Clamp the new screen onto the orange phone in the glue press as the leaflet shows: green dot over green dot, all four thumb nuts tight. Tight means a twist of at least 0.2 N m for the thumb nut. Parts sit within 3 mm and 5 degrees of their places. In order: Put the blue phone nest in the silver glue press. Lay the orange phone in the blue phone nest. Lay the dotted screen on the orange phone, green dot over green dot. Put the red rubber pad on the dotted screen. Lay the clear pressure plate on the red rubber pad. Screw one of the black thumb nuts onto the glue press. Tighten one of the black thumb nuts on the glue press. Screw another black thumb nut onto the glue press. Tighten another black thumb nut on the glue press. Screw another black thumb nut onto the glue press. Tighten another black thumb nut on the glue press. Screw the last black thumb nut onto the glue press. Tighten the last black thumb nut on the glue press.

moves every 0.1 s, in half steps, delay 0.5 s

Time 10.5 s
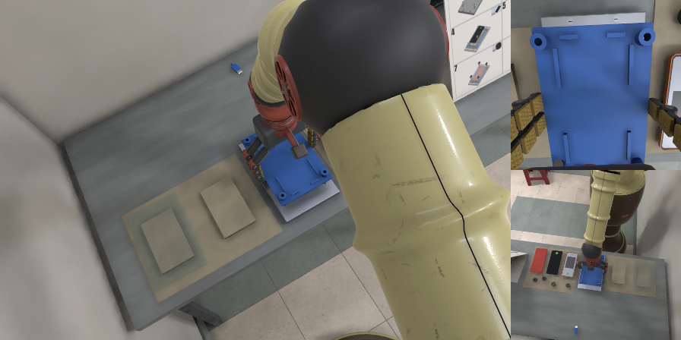C564 R488710351500600500588500547126e509558290

hold
R501498496500500498515
hold
hold
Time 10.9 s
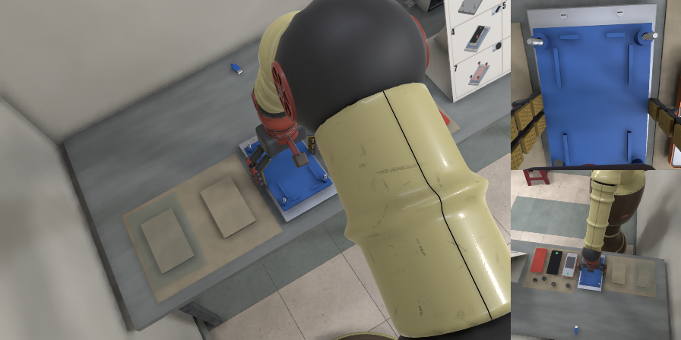C564 R488719351500600500588500548126e508564293

hold
R500496498
hold
hold
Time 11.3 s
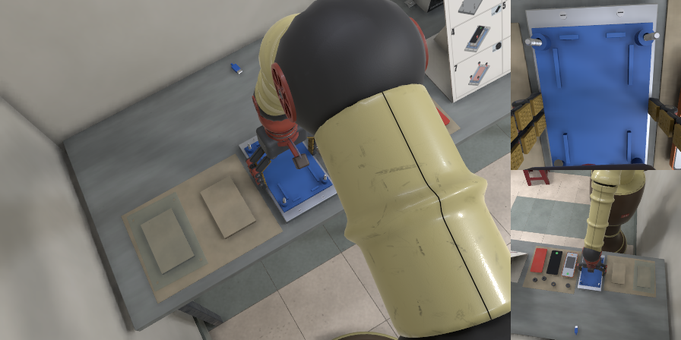C564 R488719351500600501588500548125e508564293

hold
R502476498500500500460
R502454498500500500460
R506428499500500502460
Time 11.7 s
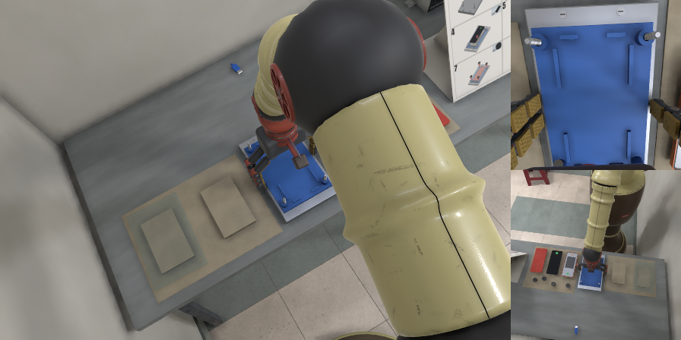C564 R488719351500600501588499548132e508564293

R516418500
R546436512
R578468522498502498460
R595490530498502498460
R597496532500502500464
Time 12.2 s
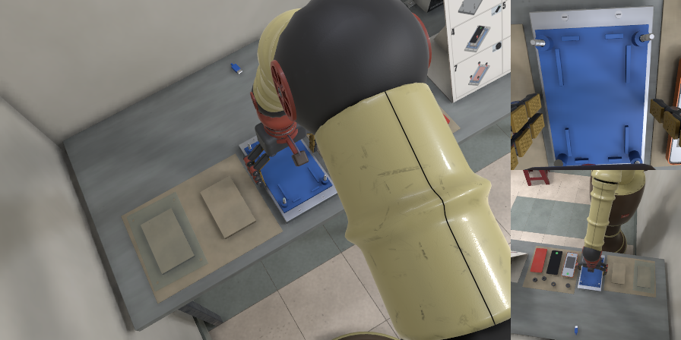C564 R488715351500600501588499548132e509561291

R592500524
R581498520
R560498514
R541498509
